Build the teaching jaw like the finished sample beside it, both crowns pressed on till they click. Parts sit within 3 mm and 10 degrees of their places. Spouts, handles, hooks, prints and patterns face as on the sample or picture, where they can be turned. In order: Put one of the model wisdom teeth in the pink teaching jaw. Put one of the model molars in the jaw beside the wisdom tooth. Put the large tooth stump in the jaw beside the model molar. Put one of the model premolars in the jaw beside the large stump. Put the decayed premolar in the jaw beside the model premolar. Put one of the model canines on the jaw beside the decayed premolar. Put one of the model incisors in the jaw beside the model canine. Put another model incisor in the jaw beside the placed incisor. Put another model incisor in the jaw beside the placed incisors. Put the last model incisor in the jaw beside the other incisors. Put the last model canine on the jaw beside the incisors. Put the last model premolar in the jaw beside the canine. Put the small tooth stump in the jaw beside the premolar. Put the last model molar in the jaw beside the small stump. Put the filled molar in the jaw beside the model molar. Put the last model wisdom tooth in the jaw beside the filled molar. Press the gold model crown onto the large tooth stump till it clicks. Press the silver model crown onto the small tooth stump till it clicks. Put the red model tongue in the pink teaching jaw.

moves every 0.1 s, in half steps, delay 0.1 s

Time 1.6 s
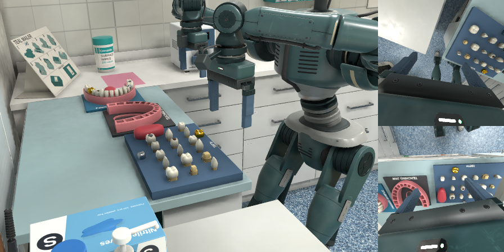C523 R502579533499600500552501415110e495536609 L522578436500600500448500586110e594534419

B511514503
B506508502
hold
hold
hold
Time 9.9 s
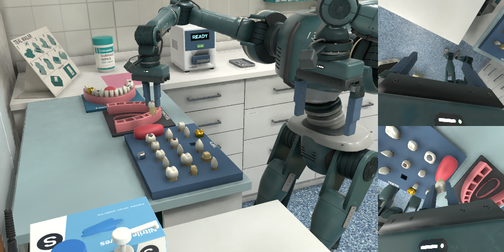C523 R468601523500600500410500543023e492537594 L565572412500600500447500585110e635542403

R446500534500538500500
R445500533500538500500
R445500533500538500500
R445500533501538502500
R445500533501538502500
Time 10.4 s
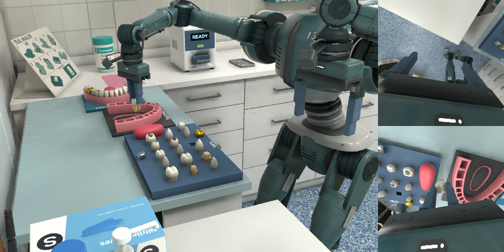C523 R455601531500600500428500569023e492538596 L565572412500600500447500585110e635542403

R445500533500538500500e500498496
R449500532500536500500
R452498529501534502500
R462502523501528502500
R472506515500520500500
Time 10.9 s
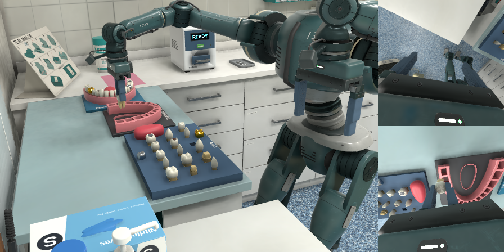C523 R440601541500600500457500590023e491539595 L565572412500600500447500585110e635542403

R484508509500510500500
R493510504500504500500
R496510502
R498510501
hold
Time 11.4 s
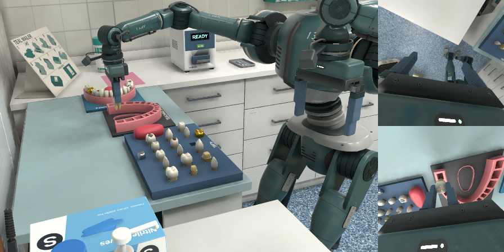C523 R437603542500600500464500593023e491540594 L565572412500600500447500585110e635542403

hold
hold
R502508499
R505518497
R505530497500502500500
R502538499
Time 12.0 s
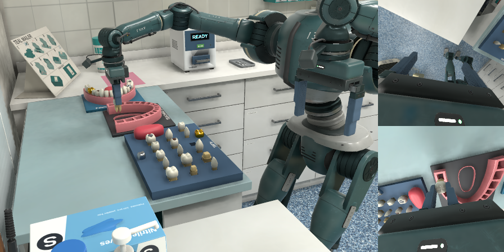C523 R438606542500600500464500593023e490541594 L565572412500600500447500585110e635542403

R500544500
R500546500
R500542500
R500536500
R500528500
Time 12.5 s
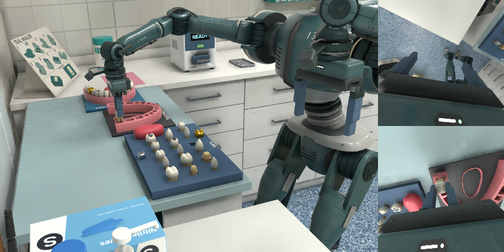C523 R438615542500600500464500593023e489546593 L565572412500600500447500585110e635542403

R500526500
R500524500
R500518500
R498514501
hold
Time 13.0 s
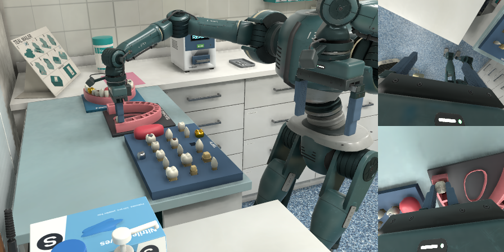C523 R438621542500600500465500593023e489548593 L565572412500600500447500585110e635542403

R498508501 L497500499
R500504500
hold
hold
hold
R498502501500500500518
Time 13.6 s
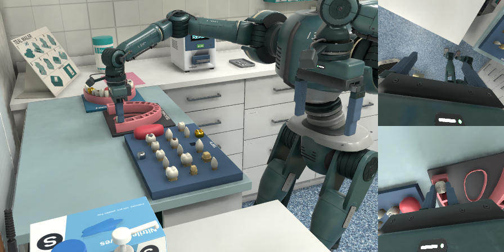C523 R438621542500600500465500593023e489548593 L565572411500600500447500585110e635542403

hold
hold
R502496499
R502490499
R500482500
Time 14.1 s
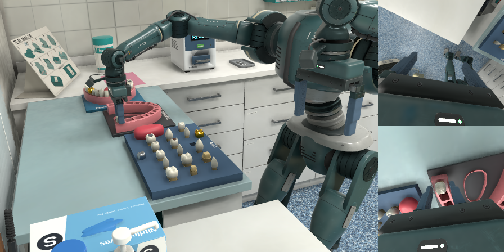C523 R438621542500600500464500593041e489548593 L565572411500600500447500585110e635542403

R499462498
R501444497500498500500e505472502
R508446489500494500500
R513464479500488500500
R522484461500480500500
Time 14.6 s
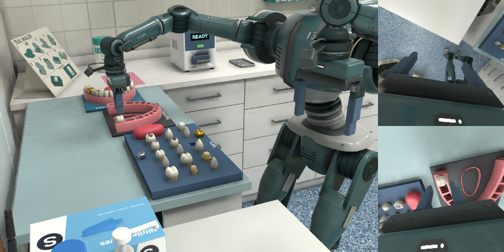C523 R438611541500600500463500593041e490543594 L565572411500600500447500585110e635542403

R529494445500472500500
R537500431500466500500
R543500424500462500500
R544500423500460500500
R544502423500460500500
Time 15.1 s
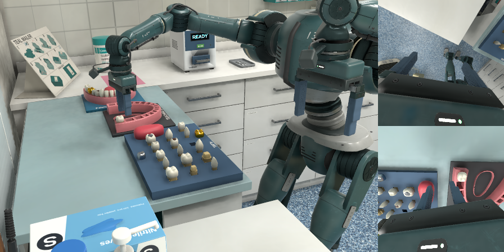C523 R445609528500600500443500582041e489541587 L565572411500600500447500585110e635542403

R543502421500460500500e498492446
R545500420500460500500
R545498420500460500500
R545500420500460500500
R543500421500462500500
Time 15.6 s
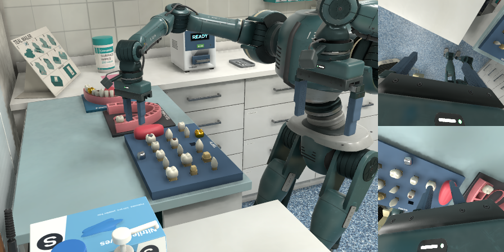C523 R457609508500600500417500556041e488540573 L565572411500600500447500585110e635542403

R545500420500460500500
R546502422499460498500
R544500423499460498500
R543500421500460500500
R545500420498460501500
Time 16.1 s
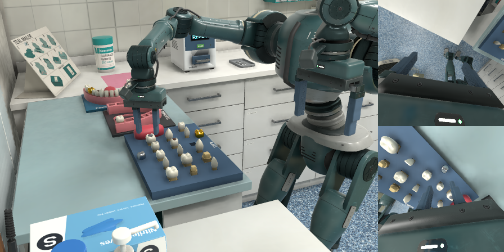C523 R470609485500600500402500519041e490542556 L565572411500600500447500585110e635542403

R546500422498460501500
R544500423500460500500
R543502424500462500500
R540504428500464500500
R533510443498470501500
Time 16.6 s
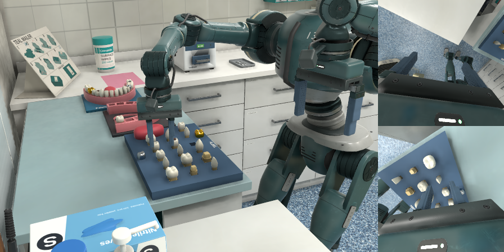C523 R481609464500600500401500483041e497545537 L565572411500600500447500585110e635542403

R526516456498478501500
R515520473498486501500
R506520485
R500516496500498500500
R500514500
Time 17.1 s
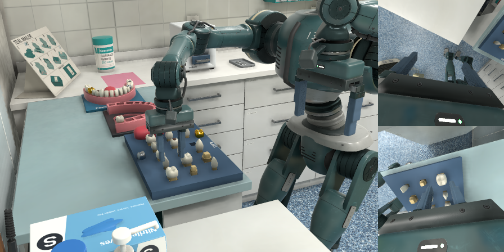C523 R487613454500600500406500465041e503550527 L565572411500600500447500585110e635542403

R500508500
R500504500
hold
hold
hold
R500508500
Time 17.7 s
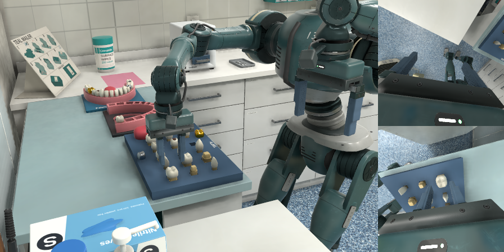C523 R487615454500600500406500465041e504551527 L565572411500600500447500585110e635542403

R497516499
R497532499
R497542499
R500536500
R500522500
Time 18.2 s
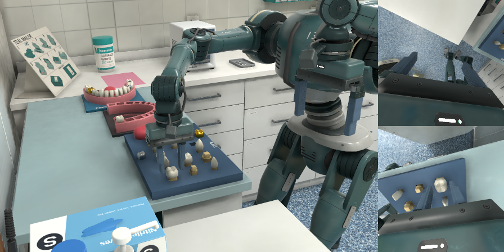C523 R487622454500600500406500465041e504554526 L565572411500600500447500585110e635542403

R500510500
hold
hold
hold
R500500500500500500460
hold
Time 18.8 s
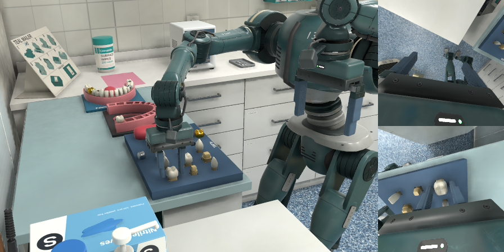C523 R487624454500600500406500465041e504556526 L565572411500600500447500585110e635542403

hold
hold
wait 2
R500496500
R500490500
R500472500
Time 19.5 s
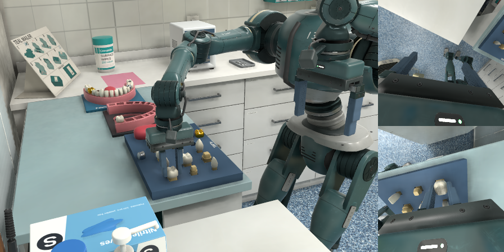C523 R487624454500600500406500465028e504556526 L565572411500600500447500585110e635542403

R500450500
R499430503e500456504
R498416505500502500500
R494424517500508500500
R484440534500516500500
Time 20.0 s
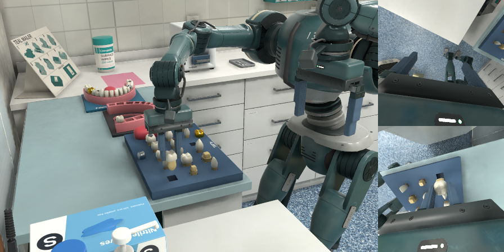C523 R486610454500600500406500466028e504547527 L565572411500600500447500585110e635542403

R474464553502524499500
R468484570502530499500
R464498579500536500500
R460500584500538500500
R461500586502540499500
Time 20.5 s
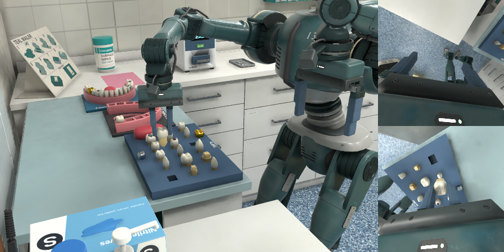C523 R480601469499600500401499488028e496540542 L565572411500600500447500585110e635542403

R461500586500540500500
R461500588500540500500
R460500588500538500500
R459500587502538499500e491492576
R461500586502538499500e496490571
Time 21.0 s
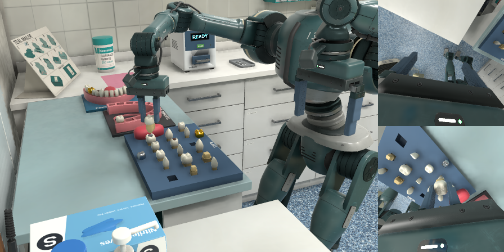C523 R470601492499600500403499524028e490538564 L565572411500600500447500585110e635542403

R461500586500540500500e498494572
R461500586500540500500e502496570
R460500588500538500500e504500569
R459498587500538500500
R461500586502538499500
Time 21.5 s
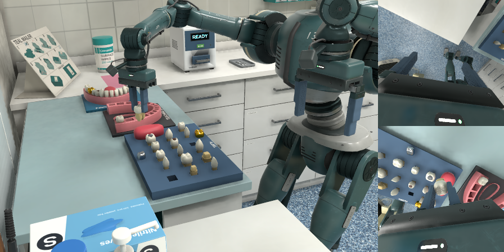C523 R459601514500600500417500556028e490536582 L565572411500600500447500585110e635542403

R459498587502540499500
R462500585500538500500
R465500581500536500500
R470502569500530500500
R474502553500524500500
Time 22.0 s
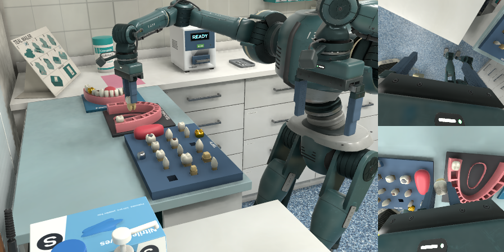C523 R450601535500600500439500579028e492539598 L565572411500600500447500585110e635542403

R483506535500516500500
R490510519500510500500
R497512506
R499510503
R500506500
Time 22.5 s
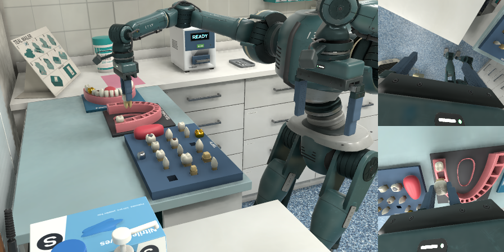C523 R445603545500600499453501588028e493541602 L565572411500600500447500585110e635542403

R500504500
hold
hold
hold
R502508499
R502518499
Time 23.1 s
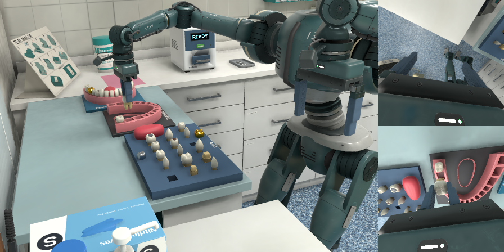C523 R445604545500600500453500588028e493541602 L565572411500600500447500585110e635542403

R500530500
R498536501
R500544500e497506495
R500546500e497506495
R499540498e494514494
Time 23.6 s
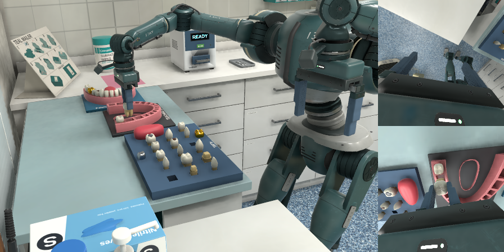C523 R445612545500600500453500588028e493543602 L565572411500600500447500585110e635542403

R500534500e495514496
R500530500501500502500
R500526500
R500522500
R500518500
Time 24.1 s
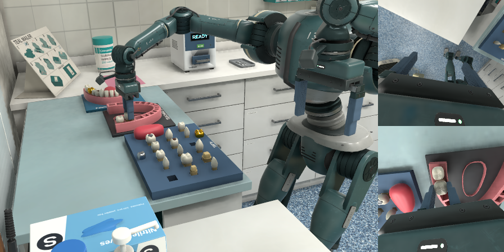C523 R445620545499600500453500588028e492546601 L565572411500600500447500585110e635542403

hold
hold
R500510500
R500506500
R500504500
hold
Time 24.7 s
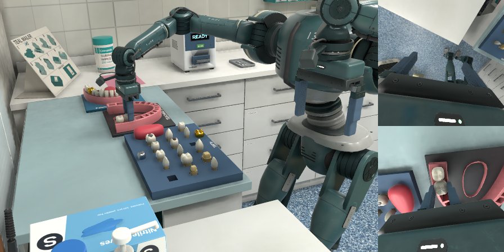C523 R445621545499600500453499588028e492546600 L565572411500600500447500585110e635542403

hold
R500500500
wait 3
R500500500500500500510
R500500500500500500509
hold
hold
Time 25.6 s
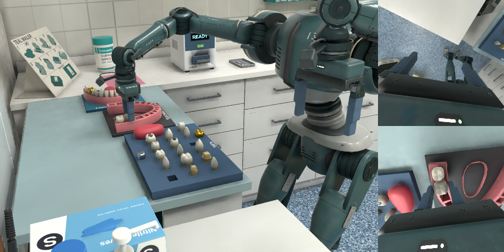C523 R445621545499600500453500588037e492546601 L565572411500600500447500585110e635542403

R500498500
R500492500
R500478500
R502456499
R504446495499496498500
R511452487499492498500
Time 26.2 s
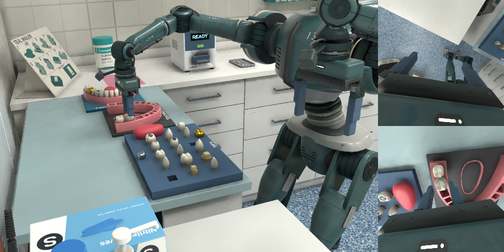C523 R446614545499600500453500588037e492545601 L565572411500600500447500585110e635542403

R523472476500486500500
R536488462500478500500
R548496451500470500500
R557500441502464499500
R561502437502462499500e494486469
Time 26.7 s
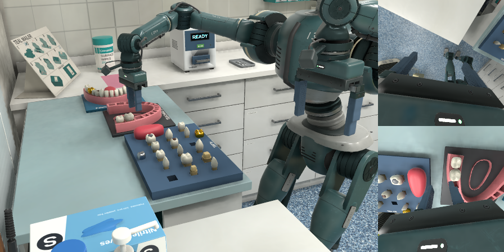C523 R453609538500600500439500580037e492542600 L565572411500600500447500585110e635542403

R564502433500460500500
R564500433500460500500
R564500433499460498500
R564500433499460498500
R564500433500460500500
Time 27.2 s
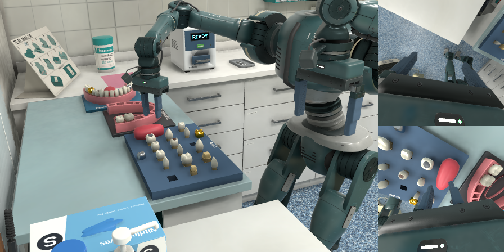C523 R469609520500600500415500553037e490539590 L565572411500600500447500585110e635542403

R564500435500460500500e495490446
R564500435500460500500e498490442
R564500433499460498500e499492441
R564500433499460498500
R564500433498460501500
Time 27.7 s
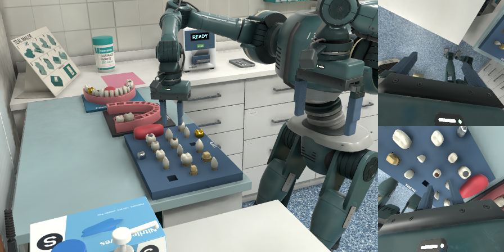C523 R486609503500600501402500519037e489537576 L565572411500600500447500585110e635542403

R562502434500460500500
R562500434500460500500
R561500437500462500500
R557504441499464498500
R548512451499470498500
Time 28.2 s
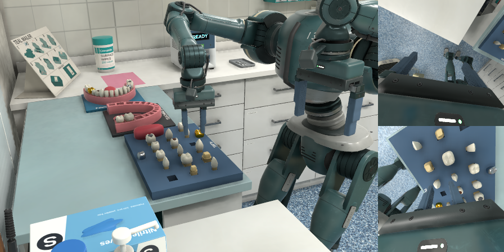C523 R503609484500600501402500479037e491537558 L565572411500600500447500585110e635542403

R535518465498478501500
R521520479498488501500
R509520491500494500500
R503518496e502504492
R500514500e501502497
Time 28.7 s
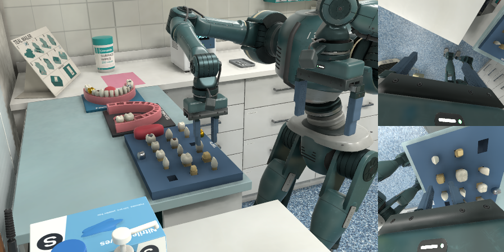C523 R510614478500600500406500465037e493540548 L565572411500600500447500585110e635542403

R500506500
R500502500
hold
hold
R500506500500500500492
R500516500
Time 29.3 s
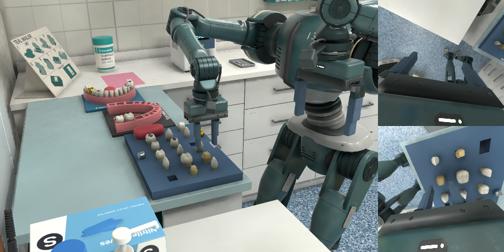C523 R510615477500600500406500465037e493541548 L565572411500600500447500585110e635542403

R500530500
R500538500
R498532501
R498520501
R500508500
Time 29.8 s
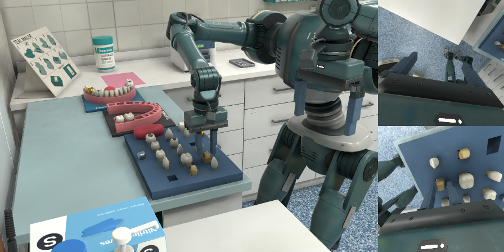C523 R510622478500600500406500465029e493545546 L565572411500600500447500585110e635542403

hold
hold
R500500500
R500500500500500500471
hold
hold
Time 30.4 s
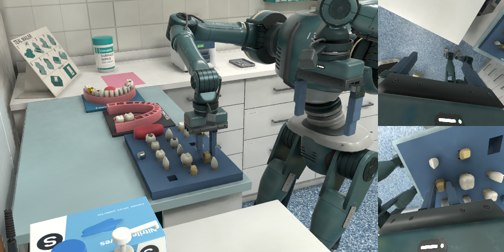C523 R510623478500600500406500465026e493545546 L565572411500600500447500585110e635542403

hold
hold
R500494500
R500484500
R500460500
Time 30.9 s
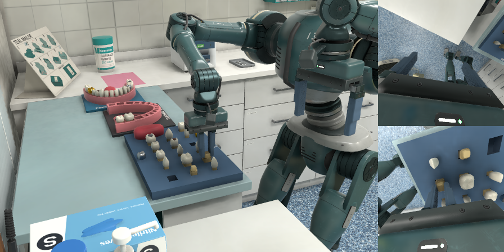C523 R510623478500600500406500465017e493545546 L565572411500600500447500585110e635542403

R500438500
R497422504500502500500
R493418508500504500500e505454522
R483432523500512500500
R472452536500518500500
